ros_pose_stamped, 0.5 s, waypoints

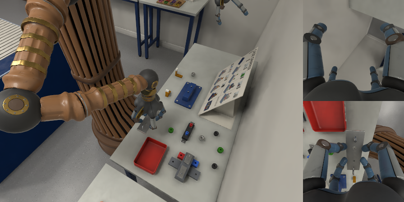R 428 -285 88, 0 0 -100, -69 72 0, 59, tips 0 -40 177, 40 8 176, 8 38 176, -37 -6 176. L 613 535 358, 52 49 -70, -40 -58 -70, 195, tips 0 110 179, 110 0 179, 0 -110 179, -110 0 179. Base. Camera 654 -721 845, -27 57 -78, 90 43 0
right_pose: {position: {x: 0.4276, y: -0.2849, z: 0.0880}, orientation: {x: 0.374, y: -0.928, z: 0.002, w: 0.001}}
right_gripper: {position: 0.0586}
right_thumb: {thumb_x: 0.0000, thumb_y: -0.0401, thumb_z: 0.1770}
right_index: {index_x: 0.0398, index_y: 0.0081, index_z: 0.1761}
right_middle: {middle_x: 0.0075, middle_y: 0.0381, middle_z: 0.1756}
right_ring: {ring_x: -0.0372, ring_y: -0.0058, ring_z: 0.1757}
left_pose: {position: {x: 0.6125, y: 0.5352, z: 0.3577}, orientation: {x: -0.872, y: 0.301, z: -0.181, w: 0.342}}
left_gripper: {position: 0.1954}
left_thumb: {thumb_x: 0.0000, thumb_y: 0.1097, thumb_z: 0.1788}
left_index: {index_x: 0.1098, index_y: 0.0000, index_z: 0.1788}
left_middle: {middle_x: 0.0000, middle_y: -0.1098, middle_z: 0.1788}
left_ring: {ring_x: -0.1098, ring_y: 0.0000, ring_z: 0.1788}
base: {forward: 0.0000, left: 0.0000, turn_left: 0.000}

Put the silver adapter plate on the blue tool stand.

right_pose: {position: {x: 0.4701, y: -0.1685, z: 0.1098}, orientation: {x: 0.387, y: -0.922, z: 0.001, w: 0.000}}
right_gripper: {position: 0.0428}
right_thumb: {thumb_x: 0.0010, thumb_y: -0.0193, thumb_z: 0.1679}
right_index: {index_x: 0.0133, index_y: -0.0178, index_z: 0.1627}
right_middle: {middle_x: -0.0167, middle_y: 0.0131, middle_z: 0.1626}
right_ring: {ring_x: -0.0120, ring_y: 0.0176, ring_z: 0.1624}
left_pose: {position: {x: 0.6120, y: 0.5349, z: 0.3579}, orientation: {x: -0.872, y: 0.301, z: -0.182, w: 0.341}}
base: {forward: 0.0001, left: 0.0003, turn_left: 0.001}
